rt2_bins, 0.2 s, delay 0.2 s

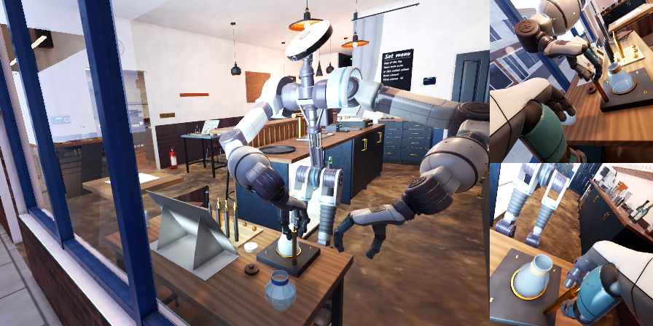R 569 217 879, -4 3 -100, -97 24 5, 21, tips 21 37 153, 34 79 154, 9 79 154. L 569 432 892, 13 -23 -96, -47 84 -26, 68, tips 21 -14 153, 34 -102 155, 9 -102 154. Base. Camera 1310 658 1338, -73 -65 -22, -65 76 -6

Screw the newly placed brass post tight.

0 128 129 128 128 130 167 227 128 132 128 128 125 128 128 124 128 128 128 128 128 128 128 109 128 128 128 128 128 128 128 128 128 128 128 128
